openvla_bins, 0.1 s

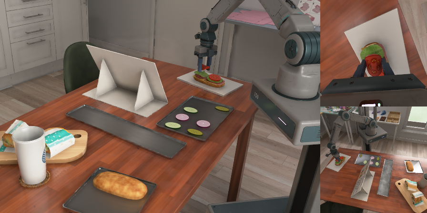R 222 -193 1824, -6 89 44, 85 -19 50, 44. Base. Camera 717, 5 -89 -45

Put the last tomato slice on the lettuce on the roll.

128 132 130 128 128 128 101 128 128 128
